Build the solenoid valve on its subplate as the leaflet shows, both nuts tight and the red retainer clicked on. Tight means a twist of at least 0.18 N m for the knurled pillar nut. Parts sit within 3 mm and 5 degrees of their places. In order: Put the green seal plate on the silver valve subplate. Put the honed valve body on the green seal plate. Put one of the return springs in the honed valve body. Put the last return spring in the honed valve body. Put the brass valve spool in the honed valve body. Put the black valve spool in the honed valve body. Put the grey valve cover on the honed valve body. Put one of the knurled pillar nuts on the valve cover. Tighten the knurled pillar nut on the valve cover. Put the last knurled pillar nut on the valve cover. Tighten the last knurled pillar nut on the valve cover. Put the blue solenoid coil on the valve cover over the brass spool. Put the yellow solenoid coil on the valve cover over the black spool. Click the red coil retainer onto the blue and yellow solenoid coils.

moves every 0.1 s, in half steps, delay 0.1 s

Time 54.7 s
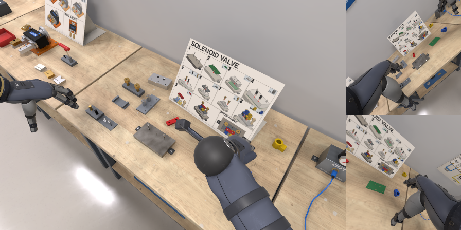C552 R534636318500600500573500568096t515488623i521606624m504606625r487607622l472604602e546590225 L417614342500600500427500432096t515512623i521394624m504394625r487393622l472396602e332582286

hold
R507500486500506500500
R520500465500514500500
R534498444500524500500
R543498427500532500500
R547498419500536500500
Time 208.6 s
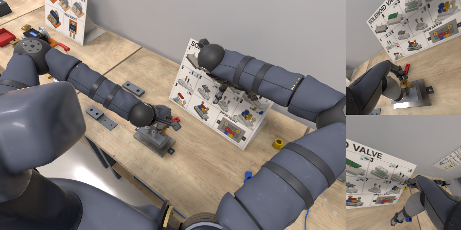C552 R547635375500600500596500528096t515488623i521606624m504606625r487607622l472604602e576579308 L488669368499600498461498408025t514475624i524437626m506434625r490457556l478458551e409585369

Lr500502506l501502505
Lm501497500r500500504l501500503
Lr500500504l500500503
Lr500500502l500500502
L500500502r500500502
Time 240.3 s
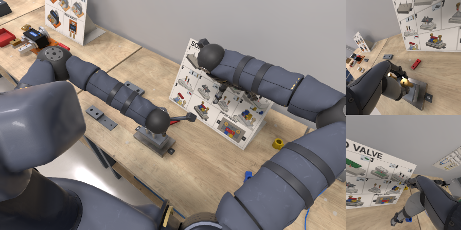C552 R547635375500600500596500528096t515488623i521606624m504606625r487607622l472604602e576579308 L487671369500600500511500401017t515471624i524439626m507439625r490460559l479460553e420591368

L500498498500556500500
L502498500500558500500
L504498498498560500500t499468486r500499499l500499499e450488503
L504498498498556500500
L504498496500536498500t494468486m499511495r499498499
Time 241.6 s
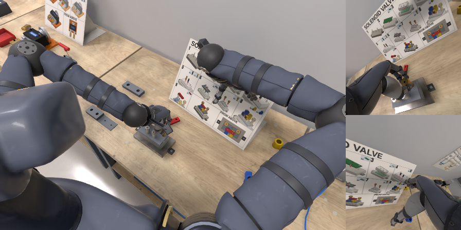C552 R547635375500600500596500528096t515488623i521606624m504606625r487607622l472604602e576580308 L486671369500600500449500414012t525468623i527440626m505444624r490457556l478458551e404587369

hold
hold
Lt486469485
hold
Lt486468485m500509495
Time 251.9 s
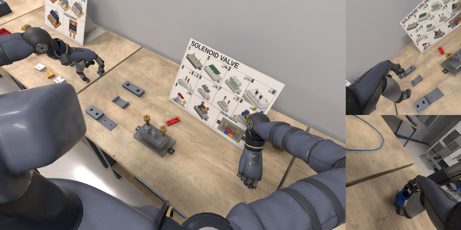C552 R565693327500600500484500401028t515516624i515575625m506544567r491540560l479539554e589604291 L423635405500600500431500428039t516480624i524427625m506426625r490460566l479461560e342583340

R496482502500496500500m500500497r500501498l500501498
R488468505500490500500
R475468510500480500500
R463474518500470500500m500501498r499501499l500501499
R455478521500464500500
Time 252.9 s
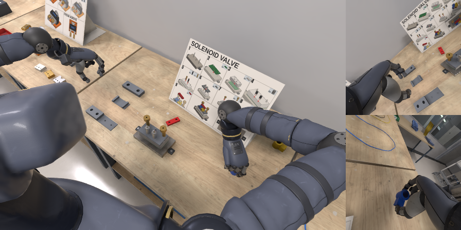C552 R550681334500600500526500404029t515516624i515575625m506545562r490543556l478542551e583599303 L423635405500600500431500428039t516480624i524427625m506426625r490460566l479461560e342583340

R455478521500464500500
R455478521500464500500
R455476521500464500500e465478542
R455476521500464500500
R455478521500464500500
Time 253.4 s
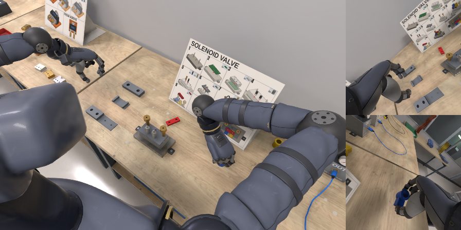C552 R537675340500600500558500419029t515516624i515575625m506545562r490543556l478542551e575595315 L423635405500600500431500428039t516480624i524427625m506426625r490460566l479461560e342583340

R455478521502464500500
R455478521502464500500e462476534
R455478519500462500500e456462533
R455476519500462500500e452460531
R455476521500464500500
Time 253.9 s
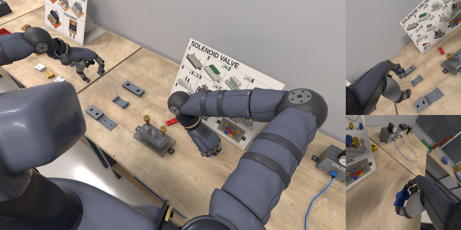C552 R525669345500600501583500444029t515516624i515575625m506545562r490543556l478542551e564589324 L423635405500600500431500428039t516480624i524427625m506426625r490460566l479461560e342583340

R455478521500464500500
R456478521500464500500e461472519
R456478521500464500500e453458517
R455478519500464500500e455464515
R455476519502462500500
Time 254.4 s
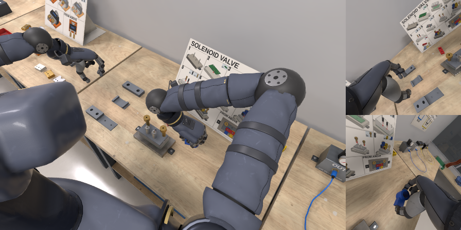C552 R512663351500600501597500476029t515516624i516575625m506545562r490543556l478542551e552580330 L423636405500600500431500428039t516480624i524427625m506426625r490460566l479461560e342583340

R455476521502462502500
R455480521500464500500
R456484521500464500500
R456488521502464500500
R455490521502464500500
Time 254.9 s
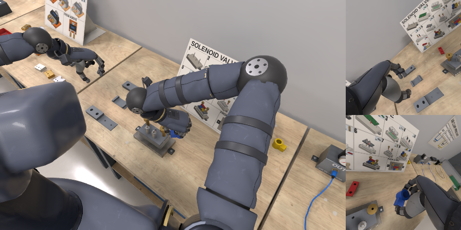C552 R500658357500600501599500511029t515516624i516575625m506545562r490543556l478542551e543576333 L423635405500600500431500428039t516480624i524427625m506426625r490460566l479461560e342583340

R455494521500464500500
R455500521500462500500
R455504519500462502500
R457508519500464502500e481516511
R456512521502464500500
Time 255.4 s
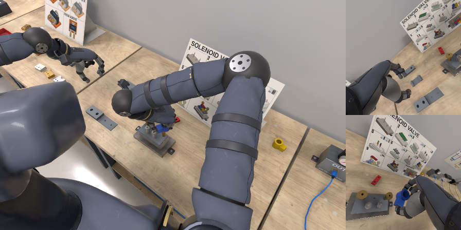C552 R487657363500600501589500545029t515516624i516575625m506545562r490543556l478542551e535575336 L423635405500600500431500428039t516480624i524427625m506426625r490460566l479461560e342583340

R456512521502464500500
R455514519500464502500
R457514519500464502500
R463512518502468500500
R471512514502474500500
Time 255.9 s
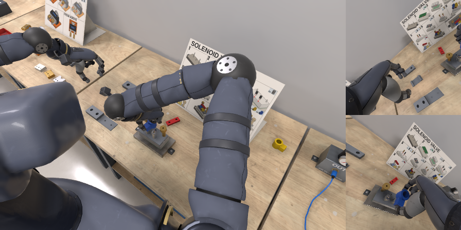C552 R474661368499600500568501573029t515516624i516575625m506545562r490543556l478542551e530578339 L423635405500600500431500428039t516480624i524427625m506426625r490460566l479461560e342583340

R481516509500484502500
R490520503500492502500
R496512502
R500504500
hold
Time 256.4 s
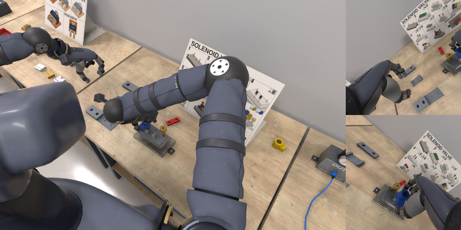C552 R470665370498600500557501582029t515516624i516575625m506545562r490543556l478542551e527581340 L423635405500600500431500428039t516480624i524427625m506426625r490460566l479461560e342583340

hold
hold
R500514502
R502528504
R502528502
R500518500
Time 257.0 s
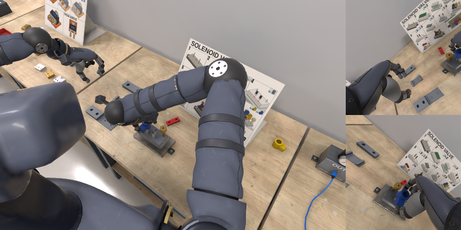C552 R470668371498600501558501582029t515516624i516575625m506545562r490543556l478542551e527583340 L423635405500600500431500428039t516480624i524427625m506426625r490460566l479461560e342583340

R500508498
hold
hold
hold
R500492500
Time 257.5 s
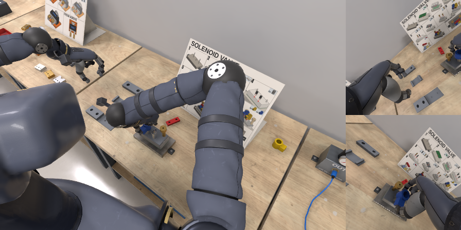C552 R470670371498600501558500582029t515516624i515575625m506545562r490543556l478542551e527584341 L423635405500600500431500428039t516480624i524427625m506426625r490460566l479461560e342583340

R500480500
R500474500
R500478498
R500486498
Rt502519496i501484497
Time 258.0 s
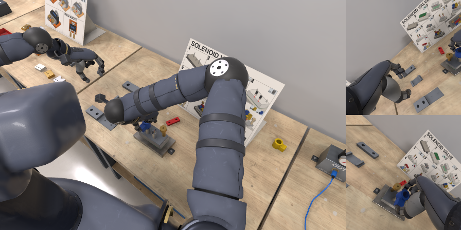C552 R470665371498600501558501582029t515516624i516575625m506545562r490543556l478542551e528581340 L423636405500600500431500428039t516480624i524427625m506426625r490460566l479461560e342583340

hold
hold
hold
R500516500498498500500
R498530500
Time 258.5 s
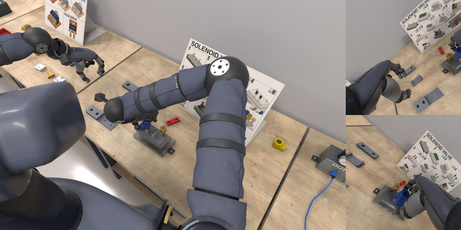C552 R470665371498600501558501582028t516517624i515576625m506545562r490543556l478542551e528581340 L423635405500600500431500428039t516480624i524427625m506426625r490460566l479461560e342583340

R500528500498498500500
R500518500
R500508500
hold
Rt500518497i502482497
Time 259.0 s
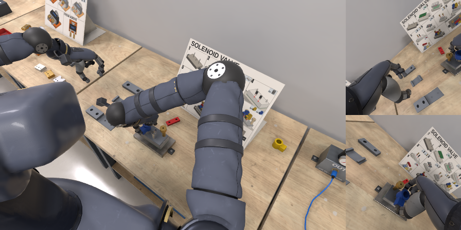C552 R469671371498600499556502583028t516517624i515576625m506545562r490543556l478542551e527585341 L423635405500600500431500428039t516480624i524427625m506426625r490460566l479461560e342583340

hold
hold
R500518500
R500536500
R502536500
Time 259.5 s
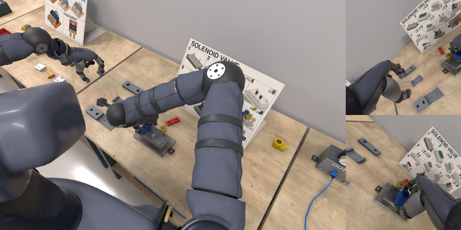C552 R469673371498600499556502583029t516516624i515575625m506545562r490543556l478542551e526587342 L423635405500600500431500428039t516480624i524427625m506426625r490460566l479461560e342583340

R502524500e502526504
R500512498e506520502
hold
hold
R500502500
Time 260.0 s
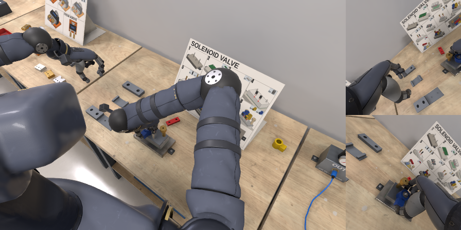C552 R470678371498600499556502582029t516516624i515575625m506545562r490543556l478542551e526591342 L423635405500600500431500428039t516480624i524427625m506426625r490460566l479461560e342583340

Rt499514498i502487498
Rt500505500i501496500
Rt500499500i500501500
Rt500498500i500502500
Rt500497500i500503500
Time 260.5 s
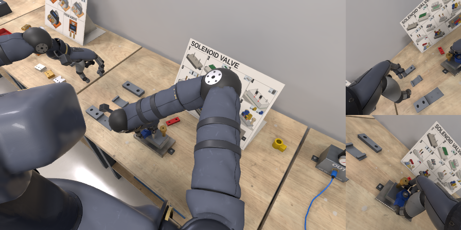C552 R470678371498600499557501582031t516514625i515576626m506545562r490543556l478542551e526591342 L423635405500600500431500428039t516480624i524427625m506426625r490460566l479461560e342583340

Rt500496500i500504500
Rt500495500i500507500m500499505r500498504l500498504
Rt500498500i501507500m500498507r500499504l500499503
Rm500499508r500498507l501498505
Rm500500506l500499502
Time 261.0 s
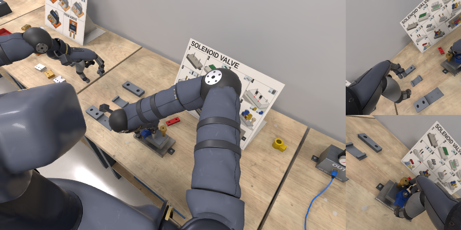C552 R470678371498600499556502583039t515510625i515585626m506543568r490541559l478541554e526591342 L423635405500600500431500428039t516480624i524427625m506426625r490460566l479461560e342583340

Ri500501499m500500504r500500503l500500502
Rm500500503r500500502l500500502
Rr500500502
Rt499500500i500499500r500500502l500500502
hold
R500494500t500495500i501504501l501500501
R500472500
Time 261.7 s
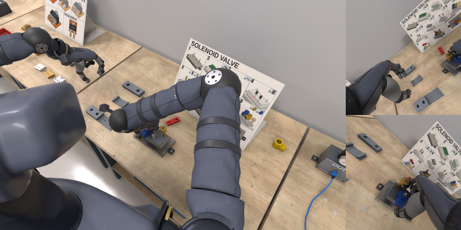C552 R470678371498600499556502583039t515510625i515585625m506543574r490540566l478540558e526591342 L423635405500600500431500428039t516480624i524427625m506426625r490460566l479461560e342583340

R504448498500502500500i500504500
R519438491500512500500t500499500i500501500l500499501
R533442482500522500500i500499500
R546458475500530500500
R556476472500536500500
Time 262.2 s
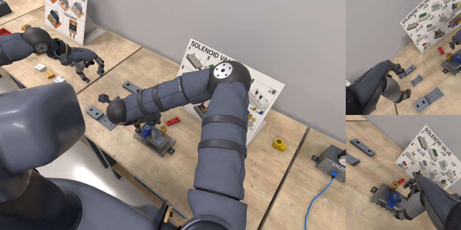C552 R473666369498600500563502577046t515505625i515590625m506543574r490541566l479539559e531583340 L423635405500600500431500428039t516480624i524427625m506426625r490460566l479461560e342583340

R558484472498538500500
R558484472498538498500
R558484472500538498500
R558484472500538500500
R556484472498538500500e533480480
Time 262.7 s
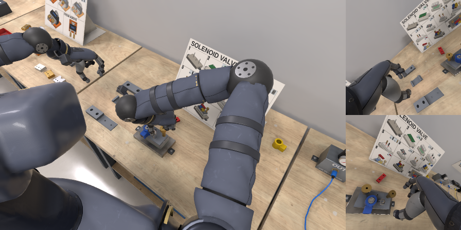C552 R489660362498600500586501551046t515505625i515589626m506543574r490541566l479539560e540580336 L423636405500600500431500428039t516480624i524427625m506426625r490460566l479461560e342583340

R556486472498538498500e522462477
R554488476500538498500e524470478
R549488479500538500500e529488480
R547490481498538500500
R549494483498538500500
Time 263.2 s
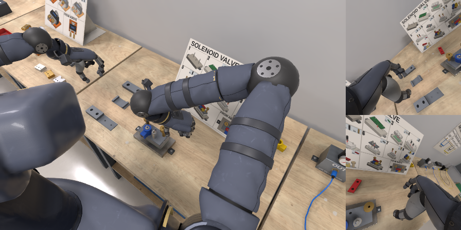C552 R504656355498600501599502516046t515505625i515589626m506543574r490541566l479539560e549575330 L423635405500600500431500428039t516480624i524427625m506426625r490460566l479461560e342583340

R547496485498538500500
R545496487500538498500
R543496489500538498500
R541498491500538500500
R539500493500538500500
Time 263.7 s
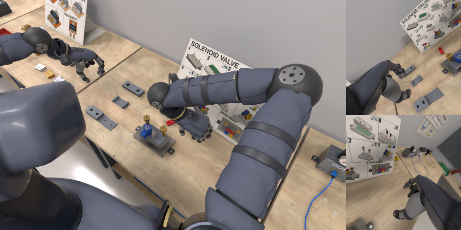C552 R517655351499600501598501480046t515505625i515589626m506543574r490541566l479539560e557575325 L423635405500600500431500428039t516480624i524427625m506426625r490460566l479461560e342583340

R541502493498538500500
R541502493498538500500
R538502495500538500500e521502481
R536502496500538500500
R536502496500538500500
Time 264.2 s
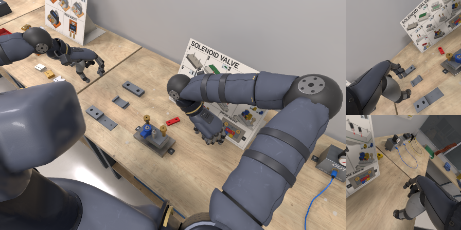C552 R528655349499600501584502446046t515505625i515589626m506543574r490541566l479539560e565577320 L423636405500600500431500428039t516480624i524427625m506426625r490460566l479461560e342583340

R534502496500538500500
R536504496500538498500
R536504496500538498500
R536504496500538500500
R536502496500536500500
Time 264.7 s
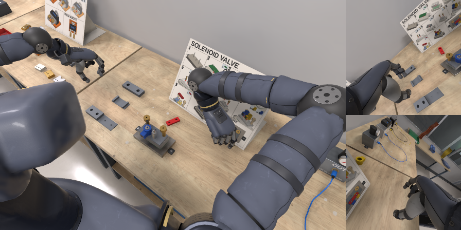C552 R538656348500600501559501419046t515505625i515589626m506543574r490541566l479539560e571580315 L423635405500600500431500428039t516480624i524427625m506426625r490460566l479461560e342583340

R536502496498536500500
R536504496500538500500
R536506496500538500500
R534504496500538500500e515504481
R534502496500538500500e515504479
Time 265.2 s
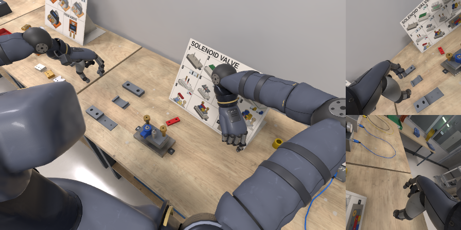C552 R548657348500600501527501404046t515505625i515589626m506543574r490541566l479539560e576583309 L423635405500600500431500428039t516480624i524427625m506426625r490460566l479461560e342583340

R536502498500538500500e518510477
R536504496500538500500e520518477
R536504496500538500500
R536504496500538500500
R536504496500536500500
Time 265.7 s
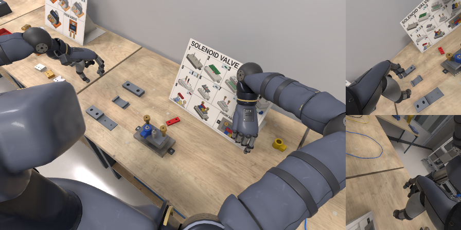C552 R558658347500600501490501401046t515505625i515589626m506543574r490541566l479539560e581586303 L423635405500600500431500428039t516480624i524427625m506426625r490460566l479461560e342583340

R536504496500536500500
R536504496500538500500
R534504496500538500500
R536502496500538500500
R536502498500538500500
